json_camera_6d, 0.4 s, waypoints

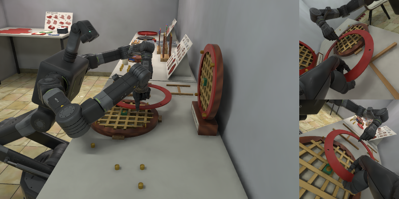R -55 32 1064, -4 91 42, 5 -42 91, 17, tips 15 24 124, 15 67 125, 7 45 63, -11 42 56, -22 42 51. L -40 -93 1334, -3 90 43, 5 -43 90, 16, tips 15 -26 124, 16 -69 125, 6 -44 63, -10 -42 56, -22 -41 51. Base. Camera 547, 4 -91 -42
{"right": {"position": [-0.055, 0.032, 1.064], "rotation": [-0.998, -0.052, 0.029, 0.048, -0.420, 0.906], "gripper": 0.017, "thumb": [0.015, 0.024, 0.124], "index": [0.015, 0.067, 0.125], "middle": [0.007, 0.045, 0.063], "ring": [-0.011, 0.042, 0.056], "little": [-0.022, 0.042, 0.051]}, "left": {"position": [-0.040, -0.093, 1.334], "rotation": [-0.998, -0.050, 0.027, 0.045, -0.426, 0.903], "gripper": 0.016, "thumb": [0.015, -0.026, 0.124], "index": [0.016, -0.069, 0.125], "middle": [0.006, -0.044, 0.063], "ring": [-0.010, -0.042, 0.056], "little": [-0.022, -0.041, 0.051]}, "base": [0.000, 0.000, 0.000]}

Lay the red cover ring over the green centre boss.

{"right": {"position": [-0.050, 0.039, 1.048], "rotation": [-0.998, -0.053, 0.029, 0.049, -0.421, 0.906], "gripper": 0.002, "thumb": [0.016, 0.035, 0.122], "index": [0.016, 0.056, 0.122], "middle": [0.007, 0.045, 0.063], "ring": [-0.011, 0.043, 0.056], "little": [-0.022, 0.042, 0.051]}, "left": {"position": [-0.035, -0.086, 1.318], "rotation": [-0.999, -0.046, 0.027, 0.044, -0.422, 0.905], "gripper": 0.001, "thumb": [0.016, -0.038, 0.121], "index": [0.016, -0.058, 0.123], "middle": [0.006, -0.044, 0.063], "ring": [-0.010, -0.042, 0.056], "little": [-0.021, -0.041, 0.051]}, "base": [0.000, 0.000, 0.000]}
